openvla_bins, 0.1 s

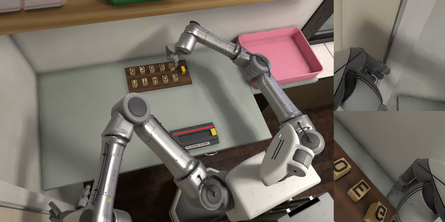R 29 -261 1324, 4 53 85, -45 -75 49, 26, tips 14 21 135, 17 80 136, 7 47 80, -11 43 71. L -323 287 837, -39 -32 86, 85 -48 21, 104, tips 9 10 133, 25 -112 135, 6 -113 135, -11 -113 131. Base. Camera 1137, 7 -43 -90

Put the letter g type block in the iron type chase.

127 130 131 127 128 128 64 128 128 128 128 128 128 128 128 128 128 128 128 128 128 128 128 128 128 255 128 128 128 128 128 128 128 128 128 128 128 128 128 128 128
